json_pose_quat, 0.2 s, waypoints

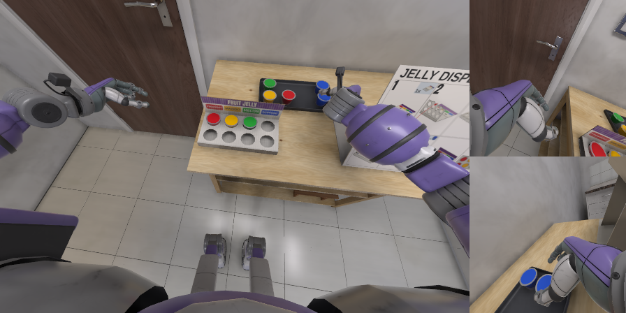R 632 -329 85, 77 15 -62, 19 -98 0, 43, tips 15 7 124, 15 86 126, 6 44 74, -10 40 66. L 496 308 142, 27 -74 -61, -91 -40 8, 22, tips 15 -21 124, 15 -73 125, 7 -43 74, -10 -41 66. Base. Head 3 65. Camera 143 4 504, 43 3 -90, 6 -100 0
{"right": {"position": [0.632, -0.329, 0.085], "rotation": [0.042, -0.895, -0.088, -0.435], "gripper": 0.043, "thumb": [0.015, 0.007, 0.124], "index": [0.015, 0.086, 0.126], "middle": [0.006, 0.044, 0.074], "ring": [-0.010, 0.040, 0.066]}, "left": {"position": [0.496, 0.308, 0.142], "rotation": [0.272, 0.761, -0.477, 0.345], "gripper": 0.022, "thumb": [0.015, -0.021, 0.124], "index": [0.015, -0.073, 0.125], "middle": [0.007, -0.043, 0.074], "ring": [-0.010, -0.041, 0.066]}, "base": [0.000, 0.000, 0.000], "head": [0.060, 1.127]}

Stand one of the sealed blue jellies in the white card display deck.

{"right": {"position": [0.638, -0.328, 0.066]}, "left": {"gripper": 0.023, "middle": [0.006, -0.044, 0.074]}}
